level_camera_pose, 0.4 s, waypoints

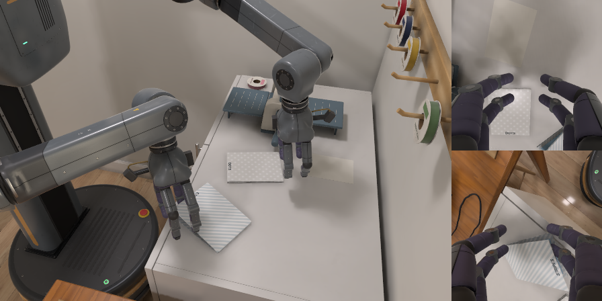R -108 672 524, 13 94 -31, -38 34 86, 75, tips 22 -47 176, 22 47 176, -22 53 176, -22 -47 176. L 174 650 686, 10 99 0, 1 0 -100, 49, tips 22 34 176, 22 -34 176, -22 -34 176, -22 34 176. Camera 1512, 0 66 75, 100 0 0
R473668381513594469462534586075t500500500i500500500m500500500r500500500 L544663422510599500501500400049t500500500i500500500m500500500r500500500

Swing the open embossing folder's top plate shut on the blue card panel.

R475668377513594469462534586074m500495500 L530662403510599500501500400050t500501500
